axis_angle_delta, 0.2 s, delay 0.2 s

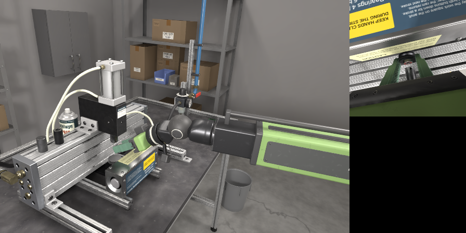R 868 97 143, 86 1 -52, -1 100 0, 38. Camera 392 679 574, 40 -83 -39, -89 -45 6

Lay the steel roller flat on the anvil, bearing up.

position: 2.9 0.0 -3.1; rotation: -0.02 1.00 -0.02 8.4; gripper: 2.7
